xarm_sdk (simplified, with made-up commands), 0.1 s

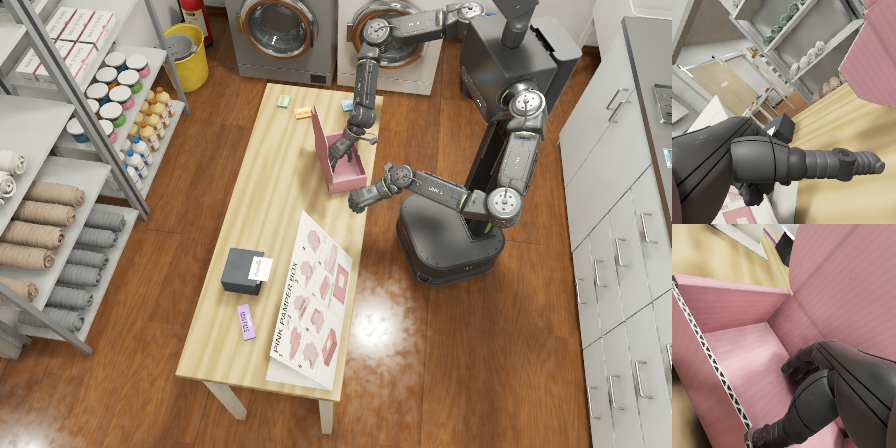R 563 -25 15, 1 0 -100, 93 36 1, 65, tips 14 0 104, 18 79 105, 3 78 105, -11 79 102, -23 80 90. L 600 241 135, 35 -1 -94, -94 2 -35, 17, tips 78 6 80, 16 -25 82, 4 -23 70, -6 -20 68, -15 -23 69. Base. Camera 888 1046 1448, -14 -50 -86, -96 27 1
right.set_servo_cartesian([563.0, -24.6, 14.5, 179.2, 0.0, 110.8])
right.set_gripper_position(691)
right.move_thumb(13.5, 0.1, 104.5)
right.move_index(17.7, 78.6, 105.3)
right.move_middle(3.3, 77.8, 105.3)
right.move_ring(-10.7, 78.7, 102.4)
right.move_little(-22.9, 79.8, 89.8)
left.set_servo_cartesian([600.0, 241.0, 135.4, -159.8, 0.1, -91.5])
left.set_gripper_position(181)
left.move_thumb(77.9, 5.6, 79.8)
left.move_index(15.8, -25.3, 82.3)
left.move_middle(4.4, -22.9, 69.9)
left.move_ring(-6.5, -19.9, 67.8)
left.move_little(-15.0, -22.8, 69.2)
base.move(0.0, 0.0, 0.0)

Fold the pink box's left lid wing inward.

right.set_servo_cartesian([562.3, -25.1, 6.0, 180.3, -0.1, 110.9])
right.set_gripper_position(721)
right.move_thumb(14.9, 0.5, 105.1)
right.move_index(17.8, 78.5, 105.3)
right.move_middle(3.3, 84.6, 106.5)
right.move_ring(-10.7, 79.2, 102.3)
right.move_little(-22.9, 80.1, 90.3)
left.set_servo_cartesian([603.0, 241.6, 134.0, -159.8, 0.1, -91.2])
left.set_gripper_position(131)
left.move_thumb(89.3, 0.1, 67.8)
left.move_index(15.8, -24.3, 77.3)
left.move_middle(4.4, -25.0, 64.8)
left.move_ring(-7.4, -21.5, 62.8)
left.move_little(-13.0, -22.7, 64.2)
